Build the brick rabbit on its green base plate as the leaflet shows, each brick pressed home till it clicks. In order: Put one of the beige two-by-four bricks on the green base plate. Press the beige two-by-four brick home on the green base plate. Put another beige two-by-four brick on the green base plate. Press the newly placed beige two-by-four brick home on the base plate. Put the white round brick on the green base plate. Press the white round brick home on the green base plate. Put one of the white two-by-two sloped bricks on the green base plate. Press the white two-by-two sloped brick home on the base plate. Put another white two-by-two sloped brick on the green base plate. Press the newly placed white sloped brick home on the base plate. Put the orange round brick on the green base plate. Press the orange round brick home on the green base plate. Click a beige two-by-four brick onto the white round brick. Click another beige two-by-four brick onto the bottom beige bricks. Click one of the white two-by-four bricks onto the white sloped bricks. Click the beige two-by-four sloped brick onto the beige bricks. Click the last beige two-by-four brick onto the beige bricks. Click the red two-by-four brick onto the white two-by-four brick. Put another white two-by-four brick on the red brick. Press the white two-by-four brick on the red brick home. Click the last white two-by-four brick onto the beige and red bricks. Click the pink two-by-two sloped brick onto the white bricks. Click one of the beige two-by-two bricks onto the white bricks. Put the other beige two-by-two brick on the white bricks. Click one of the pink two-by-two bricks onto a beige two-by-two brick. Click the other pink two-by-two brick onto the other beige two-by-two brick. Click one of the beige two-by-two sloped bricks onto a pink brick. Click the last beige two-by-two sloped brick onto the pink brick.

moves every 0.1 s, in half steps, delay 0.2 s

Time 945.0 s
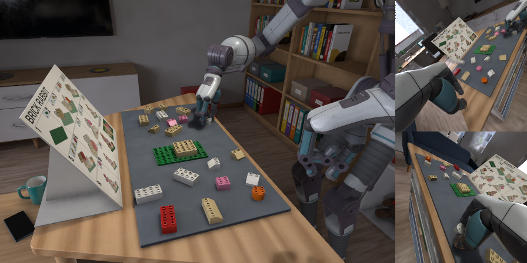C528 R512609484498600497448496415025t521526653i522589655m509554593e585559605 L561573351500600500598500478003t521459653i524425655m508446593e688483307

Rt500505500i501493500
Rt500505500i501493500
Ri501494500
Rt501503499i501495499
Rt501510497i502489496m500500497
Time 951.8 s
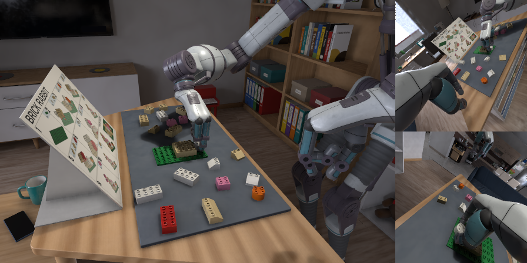C528 R503607434500600497536497407014t523534653i523579655m509556578e544566556 L561573351500600500598500478003t521459653i524425655m508446593e688483307

R500502500t501519495i503482495
Rt500506499i501494499
R500502500t500499500i500501500
hold
Rt500499500i500501500
hold
Rt500497500i499503500
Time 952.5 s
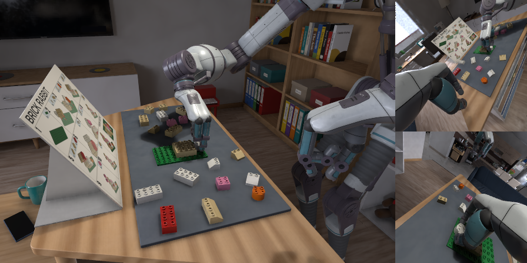C528 R504607434501600497536497407017t522531653i523581655m509556578e544566556 L561573351500600500598500478003t521459653i524425655m508446593e688483307

Rt500493500i499508500m500499504
Rt499492500m500498508
Rt499497500m500498509
Rt499501500m500500509
hold
R499498502i500499500m500500503
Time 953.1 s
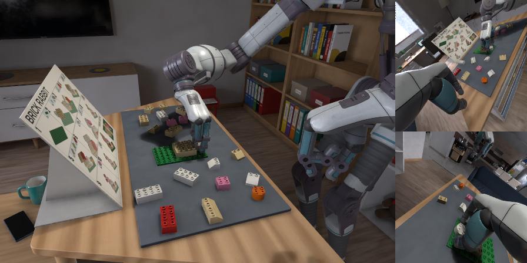C528 R503608434501600497536497407026t522525653i522589655m509554587e544566556 L561573351500600500598500478003t521459653i524425655m508446593e688483307

R500486500m500500502
R500472500t500502500i500496500
R500466500498504499500t500505500i501493500
R499468502497510496500t500505500i501493500
R499482502497514496500t500505500i501493500
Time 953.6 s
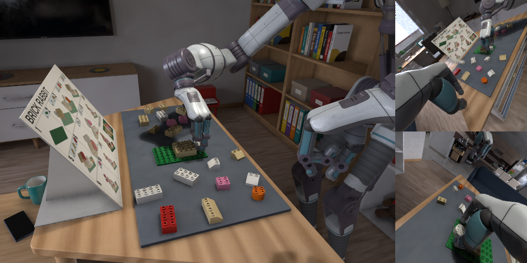C528 R503605434501600497536497407024t521527653i522588655m509554592e543565556 L561573351500600500598500478003t521459653i524425655m508446593e688483307

R499494502497514498500t500504500i501493500
R500502500498512499500t500504500i501493500
R497502501498512499500t500504500i501493500
R497502501497514498500t500505500i501494500
R499504502497514498500t500505500i500496500
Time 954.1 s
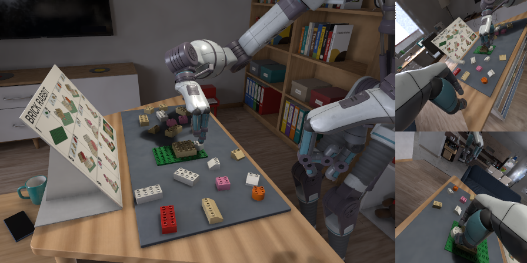C528 R503601435502600495527494404011t522534653i524577655m509554592e545566558 L561573351500600500598500478003t521459653i524425655m508446593e688483307

Rt500505500
R500502500t500505500
Rt500505500
R501504498t500502499i501497499
R501508498504500500500t499503500i500500499
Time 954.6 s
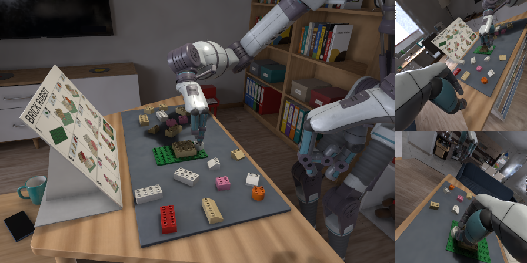C528 R503601435503600493518492402001t522541653i524571655m509554592e547567560 L561573351500600500598500478003t521459653i524425655m508446593e688483307

R501510498508500502500
R500512496512500502500
R500516496512500502500i500501501
R500520496511500501500
R501524498508500502500
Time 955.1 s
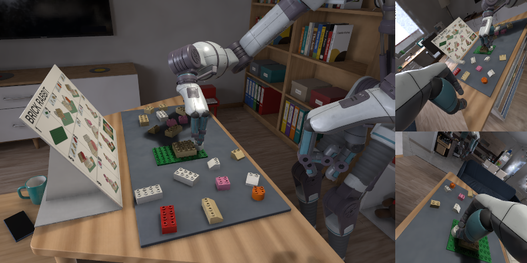C528 R503603434502600498519497402000t521546653i524571654m509554592e546567558 L561573351500600500598500478003t521459653i524425655m508446593e688483307

R500520500
R498522503501500498500t501501499
R499522506492500498500t501502499
R500522512481500497500
R501522514472500493500i499503501
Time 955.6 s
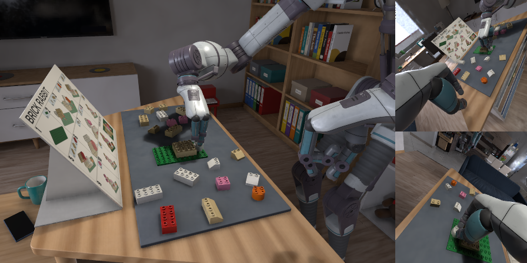C528 R503604434501600502519501402000t521544654i525569655m509554592e545566557 L561573351500600500598500478003t521459653i524425655m508446593e688483307

R499522513468500491500t500503499
R498520508480500496500t501502500
R498518499494500499500t502499500i500502499
R499506493504500500500t502497501
R502492492509500500500
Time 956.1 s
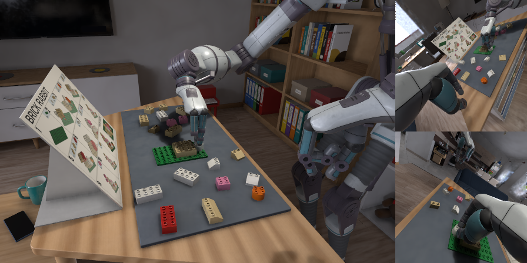C528 R503604436504598482518482403000t521548652i524573656m509554592e551569563 L561572352500600500598500478003t521459653i524425655m508446593e688483307

R501478494511500501500t501494501i499504500
R502468497512500502500t501494501i499502500
R501474498t500496500i500501500
hold
Rt499501500
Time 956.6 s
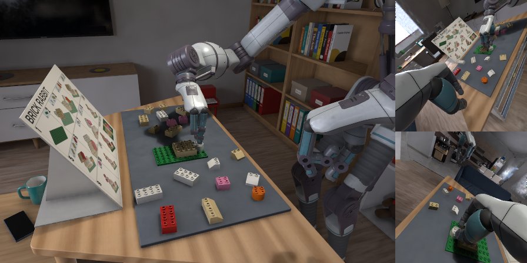C528 R503600435503600491519490402004t522541653i524576655m509554592e547566561 L561573351500600500598500478003t521459653i524425655m508446593e688483307

hold
hold
R505498491t500496500i499504500
R511496481502500501500t500492500i499508500
R517494470503500502500t500490500i499510500
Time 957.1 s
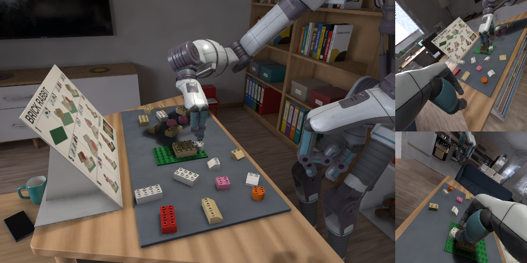C528 R503599435503600491518491402004t521541653i524575655m509554592e547566561 L561573351500600500598500478003t521459653i524425655m508446593e688483307

R520494463t500489500i499511500
R528494454503498499500
R528496449
R529500448503500502500
R528508449503500502500
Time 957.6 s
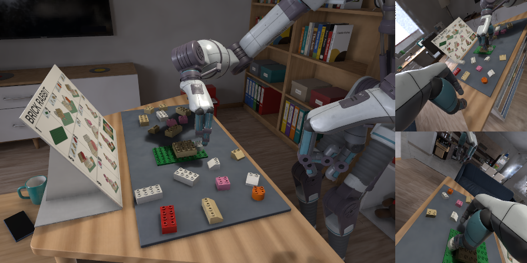C528 R508598426503600493519493402024t521527653i522589655m509554592e545568552 L561573351500600500598500478003t521459653i524425655m508446593e688483307

R527510456
R523514463502500501500
R516516472502500501500
R511514481502500501500
R506508490
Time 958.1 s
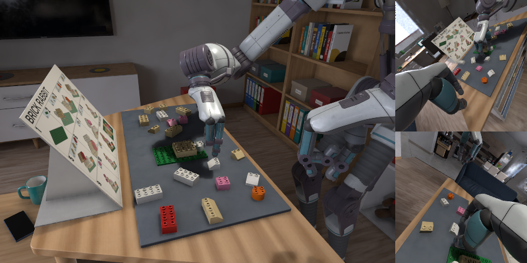C528 R514599415502600496519495402025t521527653i522590655m509554592e545570545 L561573351500600500598500478003t521459653i524425655m508446593e688483307

hold
R500500500
hold
hold
R501512498502498501500
R499526497
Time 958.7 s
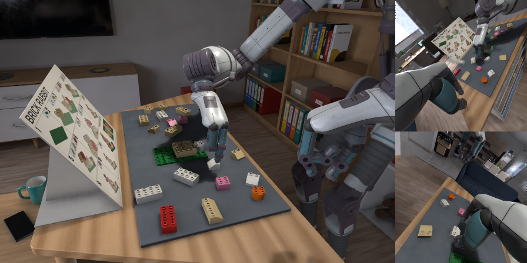C528 R515601413501600496519496402025t521527653i522590655m509554592e545571542 L561573351500600500598500478003t521459653i524425655m508446593e688483307

R501534498
R500532500
R500524500
R500516500
R500508500
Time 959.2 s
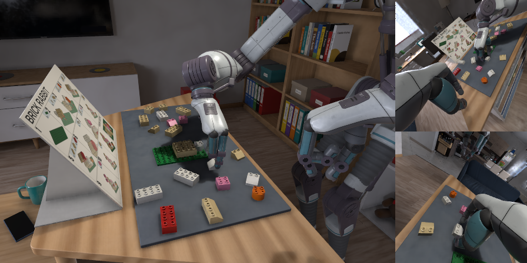C528 R515608412501600497520497402025t521526653i522590655m509554592e546572542 L561573351500600500598500478003t521459653i524425655m508446593e688483307

hold
hold
Rt500505500i500497500
Rt500507500i500495500
hold
Rt500505500i500495500
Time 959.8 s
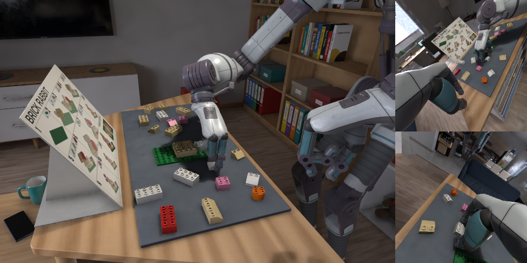C528 R515609412501600497520497402022t521529653i522588655m509554592e547573542 L561573351500600500598500478003t521459653i524425655m508446593e688483307

Rt500504500i500495500
Rt500504500i500495500
Rt501503499i501496499
Rt501511497i502488497m500500497
Rt502519494i503481494m500499496
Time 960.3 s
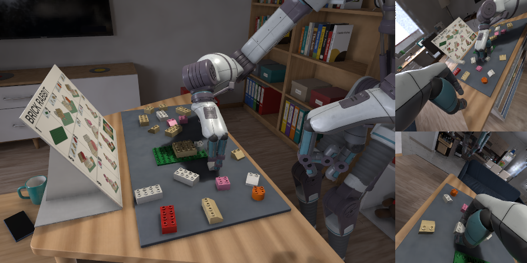C528 R515609412501600497520497402014t521534654i523583655m509554592e547573542 L561573351500600500598500478003t521459653i524425655m508446593e688483307

Rt502521494i503481494
Rt502521494i503479494m500500496
Ri503480494m500500496
Rm500500496
Rm500500496
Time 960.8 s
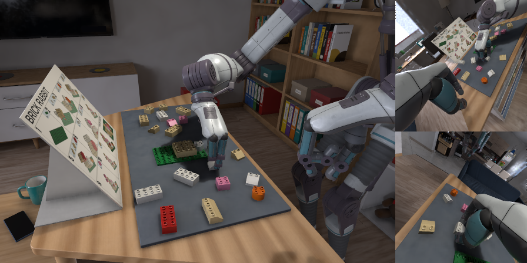C528 R515609412501600497520497402012t521536653i523582654m509554587e547573542 L561573351500600500598500478003t521459653i524425655m508446593e688483307

hold
Rm500500496
hold
hold
Rm500502498
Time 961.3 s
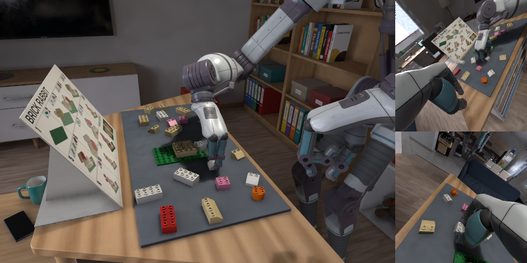C528 R515609412501600497520497402012t521536653i523582654m509554581e547573542 L561573351500600500598500478003t521459653i524425655m508446593e688483307

R501500498
hold
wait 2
R499486502
R494472503
R478464511500498500500
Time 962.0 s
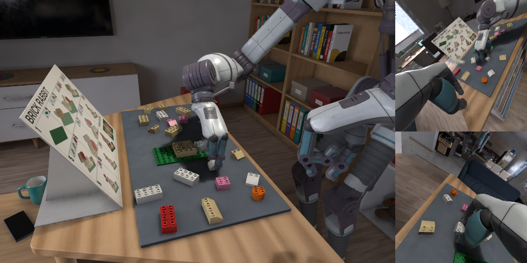C528 R515609412501600497520497402013t521536653i523582654m509556579e547573542 L561573351500600500598500478003t521459653i524425655m508446593e688483307

R464466519498496499500
R446466527498496499500
R434466532500494500500
R421474539500492500500
R415486542500492500500
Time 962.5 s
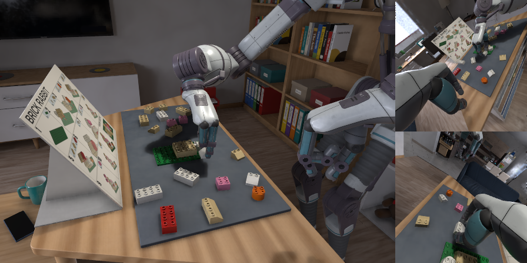C528 R507600416501600496522496403013t521536653i523582654m509556579e543569543 L561573351500600500598500478003t521459653i524425655m508446593e688483307

R415496542501494498500
R422500537500494500500
R433502534500494500500
R445506529
R462512520502496501500
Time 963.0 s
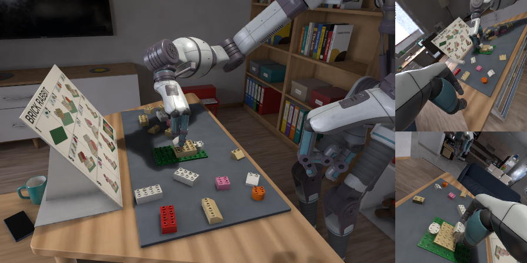C528 R487598426501600496529496404013t521536653i523582654m509556579e535561545 L561573351500600500598500478003t521459653i524425655m508446593e688483307

R475518511
R488512505
hold
hold
hold
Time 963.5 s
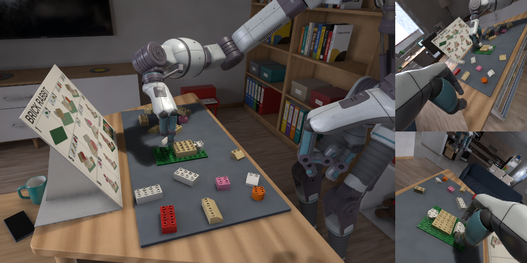C528 R479601430501600497531497405013t521536653i523582654m509556579e533559544 L561573351500600500598500478003t521459653i524425655m508446593e688483307

hold
R499516502500502500500
R498530503500504500500
R500534504
R502524501
R503516499
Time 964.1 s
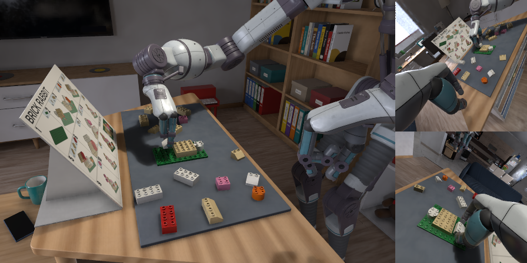C528 R479603431501600497530497405013t521536653i523582654m509556579e534560544 L561573351500600500598500478003t521459653i524425655m508446593e688483307

R505510496
R504504497
R505504498
R503506504
R501506507t504521494
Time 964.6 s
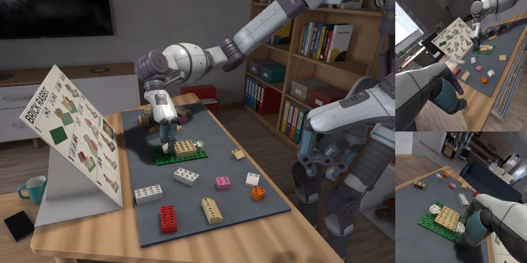C528 R480607431501600497529497404013t521536653i523582654m509556579e535561544 L561573351500600500598500478003t521459653i524425655m508446593e688483307

R501506503
R504506497
R503504499
R500504504
hold
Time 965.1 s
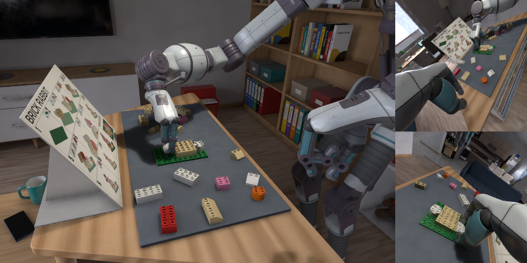C528 R480607431501600497529497404012t521536653i523582654m509556579e536562545 L561573351500600500598500478003t521459653i524425655m508446593e688483307

R500506500
R501510498
R501514498
R500516500
R500520500
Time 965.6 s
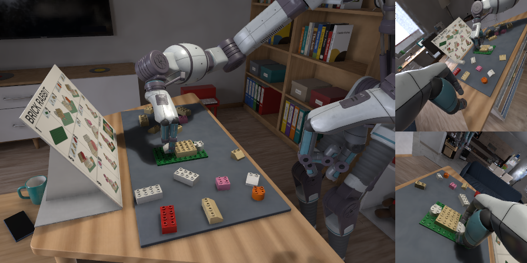C528 R480607431501600497529497404012t521536653i523582654m509556579e536562545 L561573351500600500598500478003t521459653i524425655m508446593e688483307

hold
hold
hold
R500510500t503524493i504476493
R500500500t502518495i503481495
Rt501506499i501494499
